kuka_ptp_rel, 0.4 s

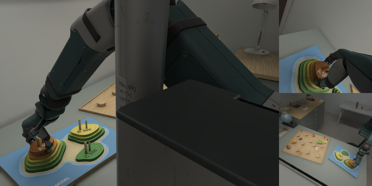R joints -95 46 90 6 -14, 2 656 76, 14 5 -99, -27 96 1, 56, tips 16 11 124, 21 82 125, 4 82 125. Torso joints 598. Base. Camera -235 3 541, 66 64 -40, 70 -71 3

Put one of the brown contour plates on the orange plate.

GRIP(67.5)
SET_thumb({thumb_x -1.0, thumb_y -26.3, thumb_z 2.3})
SET_index({index_x 0.7, index_y 19.5, index_z 1.4})
SET_middle({middle_x -0.3, middle_y 14.4, middle_z 1.2})
